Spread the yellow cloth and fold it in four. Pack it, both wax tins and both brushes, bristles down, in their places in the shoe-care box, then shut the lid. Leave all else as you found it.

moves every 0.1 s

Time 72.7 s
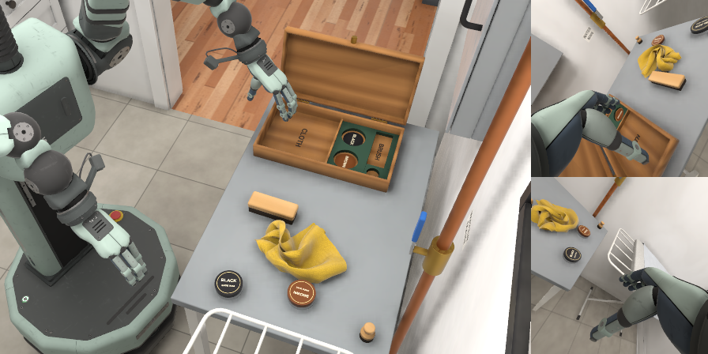C551 R438716377500600501581501441081t513490603i518589604m503590605r489590602e360640369 L503720473500600500420500560081t513510603i518411604m503411605r489410602e434633472

R499499501 L499499501
B504500505
B514502518
B527504535
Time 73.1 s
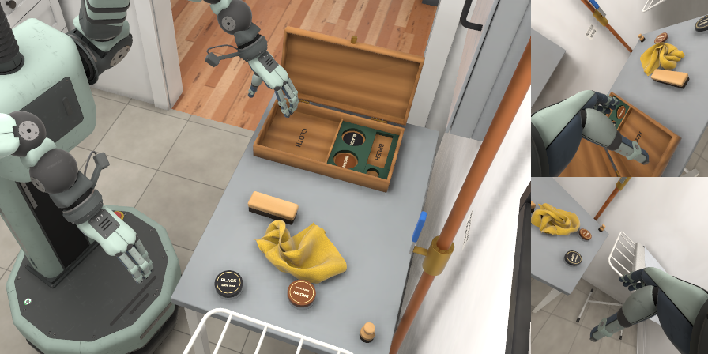C551 R443715378500600500583500444081t513490603i518589604m503590605r489590602e364640368 L504719476500600499418501557081t513510603i518411604m503411605r489410602e436633472

R504502499 B539506549
B547507558
B549507562
B546507559
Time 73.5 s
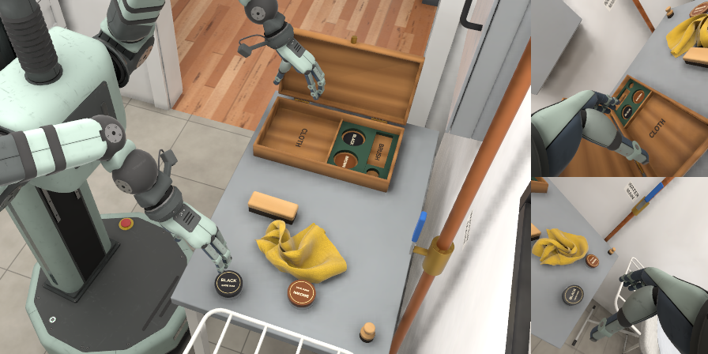C551 R477717383499600501591501459081t513490603i518589604m503590605r489590602e397640361 L521721490499600500409500542081t513510603i518411604m503411605r489410602e451633475

B539506550
B529505537
R496498501 B515502520
hold
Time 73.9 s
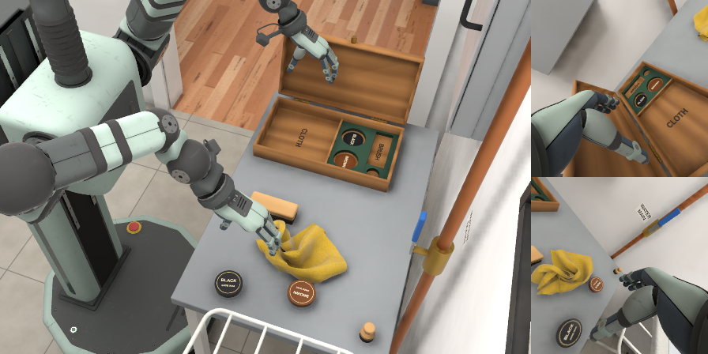C551 R494716390499600500595501468081t513490603i518589604m503590605r489590602e420640359 L527721500499600499406500533081t513510603i518411604m503411605r489410602e461633479

L496498499
hold
hold
hold
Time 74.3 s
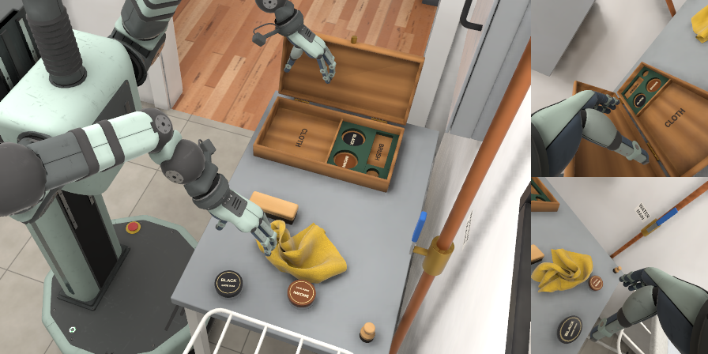C551 R492716389500600500594501467081t513490603i518589604m503590605r489590602e420640359 L526720500500600500406500534081t513510603i518411604m503411605r489410602e461633479

hold
hold
hold
hold
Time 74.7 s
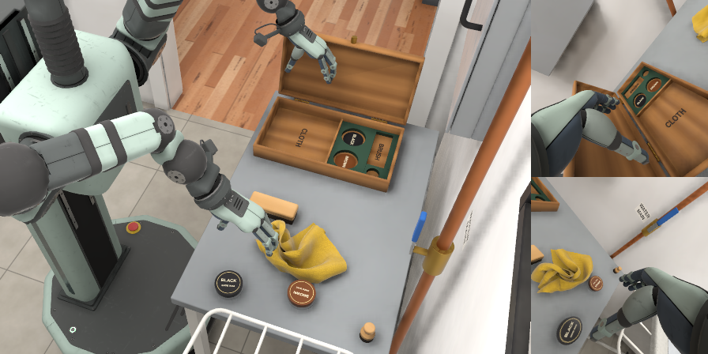C551 R492716389499600500594501467081t513490603i518589604m503590605r489590602e420640359 L526720500500600499406500534081t513510603i518411604m503411605r489410602e461633479

hold
R497508499500499500500t500502501i500498501m500498500r500498500 L497502494500504500500t500498501i500502501m500502500r500502500
R494518498500497500500t500505501i500495501m500495500r500495500 L494504486500509500500t500495501i500505501m500506500r500506500
R489532496500495500500t500504501m500495500 L490507476500517500500t500492501i500508501m500509500r500509500
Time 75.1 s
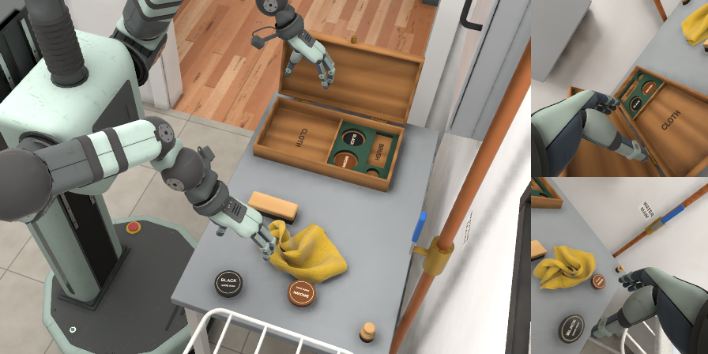C551 R491721389500600500595501470080t513493604i518585605m503586605r490586602e421641358 L525722496500600500409500542079t513507604i518415605m503414605r490414602e461633479

R485543495500494500500t500503501i500499500m500499500r500497500 L487510467500523500500t500493500m500510500r500510500
R484548494500494500500t500508501i500497501m500499500 L486513462500527500500t500495500i500504500m500505500r500505500
R485547494499494499500t500501500i500499500m500499500r500499500 L485514459500528500500t500495500i500504500m500504500r500504500
R488537496500495499500m500498500 L484514459500529500500t500494501
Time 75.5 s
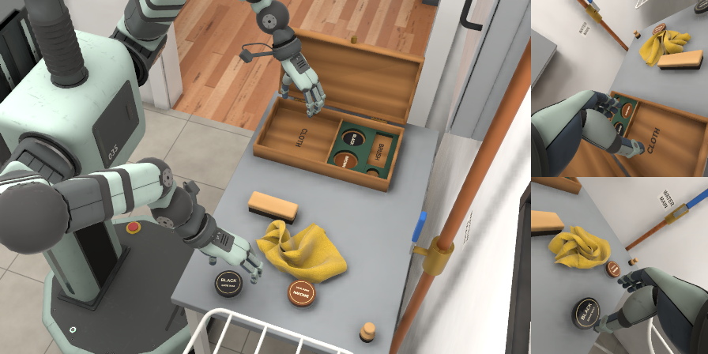C551 R485741386500600500598500479073t513497605i518583606m503585605r490584602e425649351 L519727479500600500432500574065t513499604i518422605m503422605r490422602e463634478

R491524498500496500500e507519487 L484514459500529500500t500484501i500508501m500505500
R494511499 L484514459500529500500t500499500i500501500m500501500
R497503500 L484514459500529500500t500504499e510508494
L484514459499529500500e509505501
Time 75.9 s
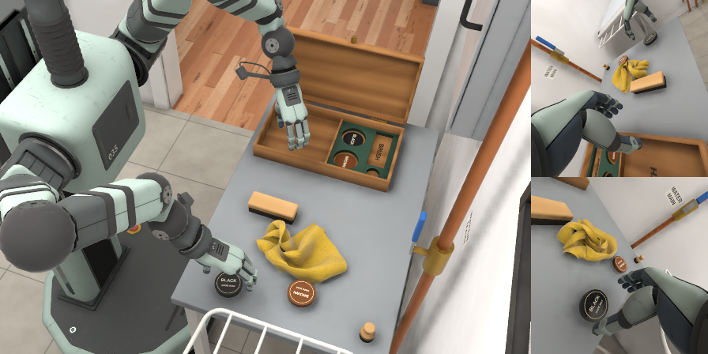C551 R483745385500600500598500481076t513495605i518583605m503584605r490584602e427654348 L512733461500600500469500595059t513496605i518424606m503424605r490423602e466637474

L485514460499528500500e510506501
R500499501 L485514459500529500500t500501500e512508498
L485513459500528500500e513509497
L484513460500527500500e514511497
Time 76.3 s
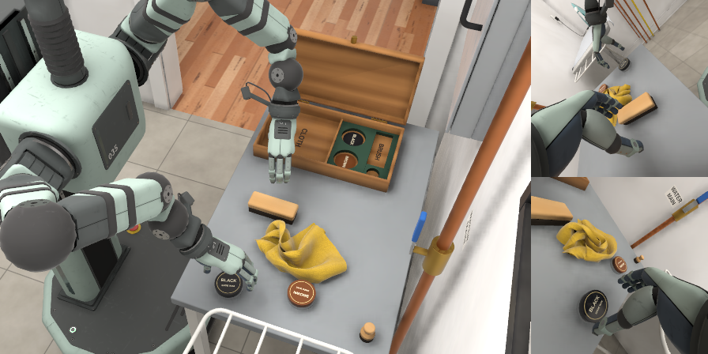C551 R483745385500600500598500481076t513495605i518583605m503584605r490584602e427654348 L506739444500600500510500599062t513498604i518423606m503424605r490423602e471640474

L486512464500525500500e513513494
L489509473500520500500
L493506483500513500500e508509495
L496502492500506500500e505505500
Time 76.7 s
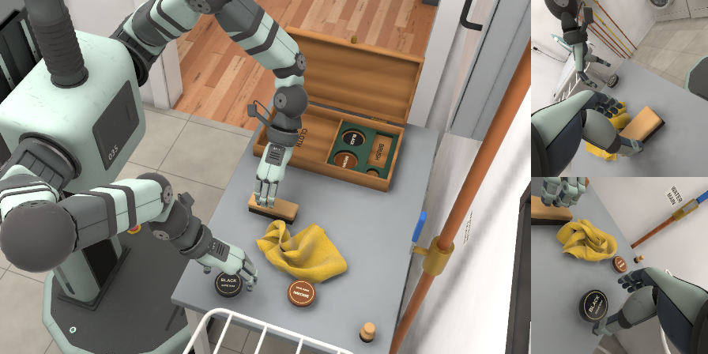C551 R483745385500600500598500481076t513495605i518583605m503584605r490584602e427654348 L502743433500600500535500593062t513498604i518423606m503424605r490423602e474644471

hold
hold
hold
L499500501
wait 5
R499499501 L499499501
L499499502
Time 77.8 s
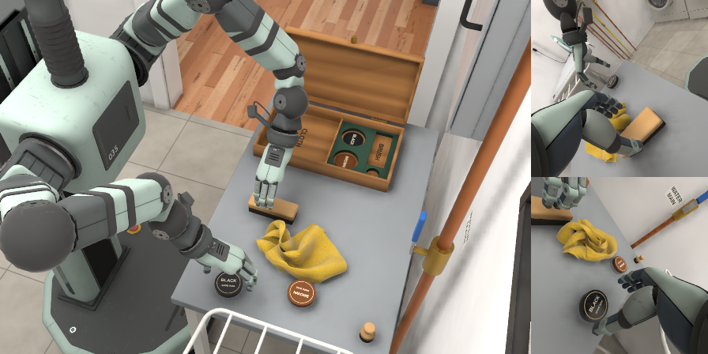C551 R483745385500600500598500481076t513495605i518583605m503584605r490584602e427654348 L502743433500600500536500593062t513498604i518423606m503424605r490423602e475644471

hold
L499499501
hold
R499500501t500502500i500498500m500498500r500498500 L499500500t500498500i500501500m500502500r500502500
R499503502t500503501m500499500r500496500 L499505501t500499500i500501500m500501500r500504500
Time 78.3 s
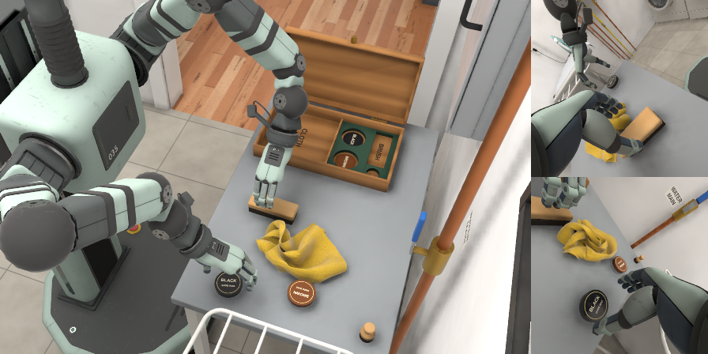C551 R483745385500600500598500481073t513496605i518582605m503583605r490583602e427654348 L502743433500600500536500593061t513497604i518424605m503425605r490424602e474644471

R499508502t500517501i500491501m500495500r500497500 L499511501t500489500i500505500m500503500r500503500
R499513503t500502500i500499500m500498500 L499518501500501500500t500499500i500501500m500501500r500501500
R499516503t500510500i500494500m500496500 L499522500t500498500i500501500m500501500
R499518503t500493499i500503499m500501500 L499520500t500502500i500501500m500501500
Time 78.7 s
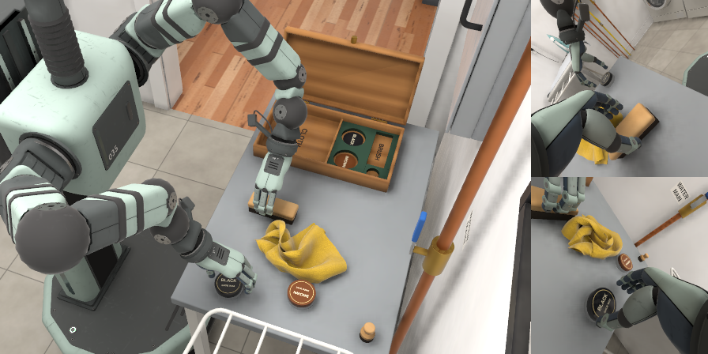C551 R483751386500600500598500481060t513505606i518576606m503579605r490581602e431656349 L501751433500600500536500593055t513493605i518426606m504426605r490426602e478648470

R498517503m500501500 L499514501t500501500i500501500
R498514503m500501500 L499507501
R498510502
R499505501
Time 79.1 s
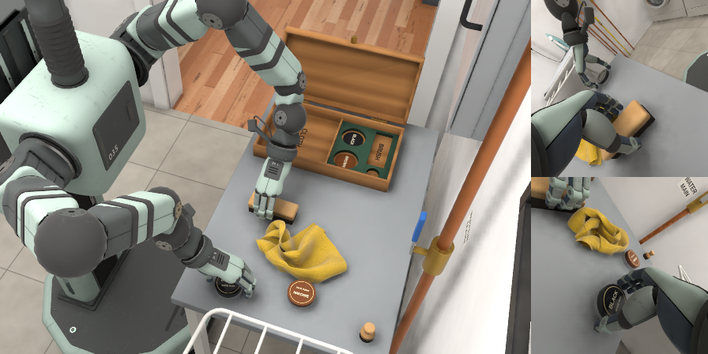C551 R483757387500600500598500481069t513499605i518580605m503580605r490581602e436660349 L501754433500600500536500593055t513494605i518427606m504427605r490426602e480651469

Lr500501500
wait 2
Rt500502500i500495500m500497500r500497500 Lt500497500i500503500m500503500r500503500
Rt500504500i500494500m500495500r500495500 Lt500496500i500504500m500505500r500505500
R499500501i500494500m500495500r500495500 Lt500496500i500504500m500505500r500505500
Rt500503500i500494500m500495500r500495500 Lt500496500i500505500m500505500r500505500
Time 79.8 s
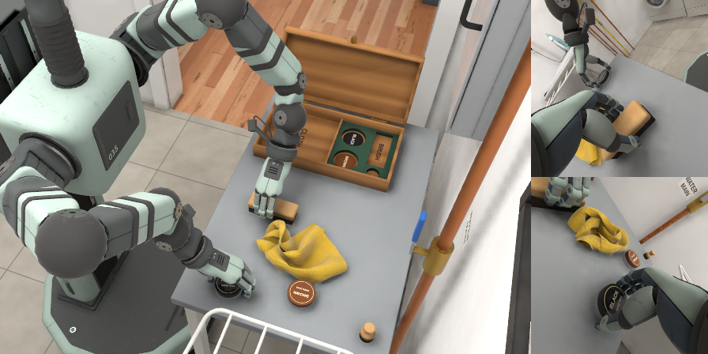C551 R483757387500600500598500481061t513502605i518574605m503576605r490577602e436661349 L501754433500600500536500593048t513491605i518430606m504431605r490431602e480651469

Rt500503500i500494501m500495500r500495500 Lt500496500i500505500m500505500r500505500
Rt500503500i500494500m500495500r500495500 Lt500496500i500505500m500505500r500505500
Rt500503500i500495500m500495500r500495500 Lt500496500i500505500m500505500r500505500
Rt500498500i500501500m500495500r500495500 Lt500496500i500505500m500505500r500505500
